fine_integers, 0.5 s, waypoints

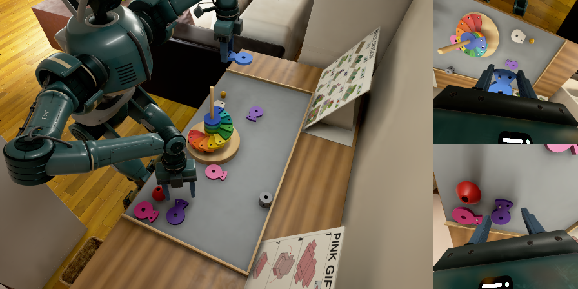R 431 -281 809, 11 -17 -98, 85 53 0, 66. L 400 124 1050, 3 0 -100, -12 99 0, 49. Base. Camera 714 -606 1564, -27 57 -78, 90 43 -1
43088,-28058,80935,14260,25886,-1491,6576,40013,12389,105047,-1801,31104,27,4864,0,0,0

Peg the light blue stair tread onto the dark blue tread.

43084,-28061,80927,14259,25886,-1482,6576,38499,5783,107252,12375,28617,-214,3901,0,4,-3
